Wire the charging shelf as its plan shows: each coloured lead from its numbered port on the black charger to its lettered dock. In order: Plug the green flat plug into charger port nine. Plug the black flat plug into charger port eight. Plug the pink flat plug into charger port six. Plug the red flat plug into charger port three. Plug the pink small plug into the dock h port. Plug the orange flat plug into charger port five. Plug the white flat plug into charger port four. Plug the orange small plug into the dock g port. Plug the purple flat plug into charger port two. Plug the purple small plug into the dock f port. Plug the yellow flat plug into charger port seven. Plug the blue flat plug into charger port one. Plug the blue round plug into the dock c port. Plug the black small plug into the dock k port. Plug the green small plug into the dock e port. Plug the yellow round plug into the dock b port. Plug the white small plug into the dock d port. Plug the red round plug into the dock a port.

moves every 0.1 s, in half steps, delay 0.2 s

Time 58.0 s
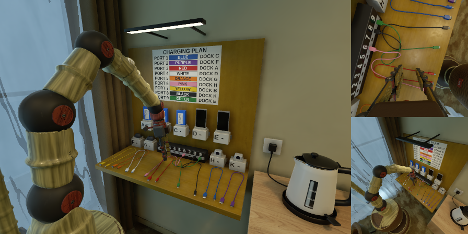C516 R486616463517598495475500403038e439487388

R473502477500562500504
R474502478501562502500
R474502478501562502503
R473502477498562501500
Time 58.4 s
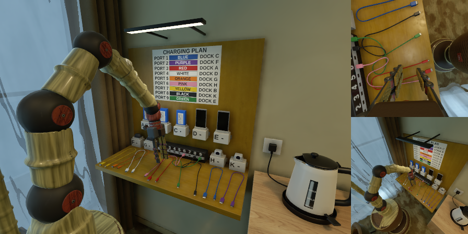C516 R481617459514598489438500421042e438487388

R472502478500560500500
R472502478500560500500
R473502477500562500504
R474504478498562501500
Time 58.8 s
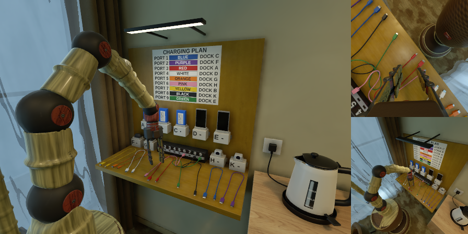C516 R474618454507598483407501463044e437487387

R475506480498558501500
R479516485501550502500
R485528491501540502500
R495534496500524500500
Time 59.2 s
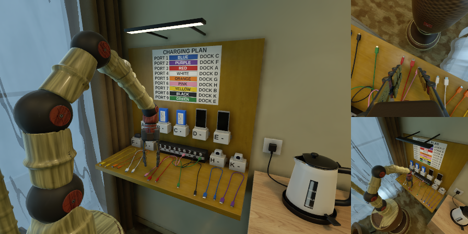C516 R469619451500598481400501501048e437487387

R501532502500510500500
R502518503
hold
R501498497
